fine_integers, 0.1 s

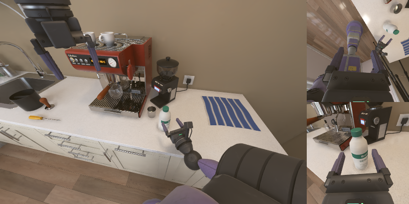R 297 -291 136, 97 -26 -3, -26 -97 0, 68. L 378 -34 444, 0 0 -100, 0 -100 0, 68. Camera 92 -50 544, 62 -42 -67, -56 -83 0
29698,-29069,13561,21210,-2811,20500,6800,37752,-3362,44370,-31397,3,33,6800

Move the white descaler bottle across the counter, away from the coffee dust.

32380,-29794,12089,21238,-2806,20473,6800,37844,-3375,44345,-31406,1,18,6800
